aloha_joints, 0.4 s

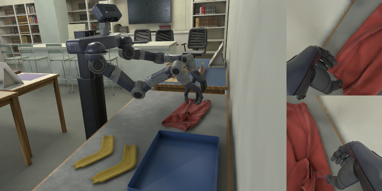R joints -31 54 37 75 -12 -92 -37, 602 -66 120, -6 -4 -100, 84 54 -7, 36, tips 15 21 124, 21 72 125, 4 72 125, -13 72 122, -28 74 109. L joints 46 75 -82 76 72 -61 3, 604 216 99, -7 4 -100, -90 44 8, 36, tips 15 -21 124, 21 -72 125, 4 -72 126, -13 -72 122, -28 -74 109. Torso joints 550. Base. Camera 766 -1325 599, -33 89 -32, 94 33 -5
[0.799, 1.315, -1.436, 1.331, 1.253, -1.072, 0.057, 0.38, 0.015, -0.021, 0.124, 0.021, -0.072, 0.125, 0.004, -0.072, 0.126, -0.013, -0.072, 0.122, -0.028, -0.074, 0.109, -0.547, 0.943, 0.645, 1.306, -0.209, -1.612, -0.643, 0.37, 0.015, 0.021, 0.124, 0.021, 0.072, 0.125, 0.004, 0.072, 0.125, -0.013, 0.072, 0.122, -0.028, 0.074, 0.109, 0.550, 0.000, 0.000, 0.000]

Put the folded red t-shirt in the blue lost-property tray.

[0.797, 1.331, -1.423, 1.330, 1.286, -1.084, 0.027, 0.38, 0.015, -0.021, 0.124, 0.021, -0.072, 0.125, 0.004, -0.072, 0.125, -0.013, -0.072, 0.122, -0.028, -0.075, 0.109, -0.531, 0.959, 0.644, 1.311, -0.197, -1.645, -0.674, 0.37, 0.015, 0.021, 0.124, 0.021, 0.072, 0.125, 0.004, 0.073, 0.125, -0.012, 0.073, 0.122, -0.028, 0.075, 0.109, 0.548, 0.000, 0.000, 0.000]
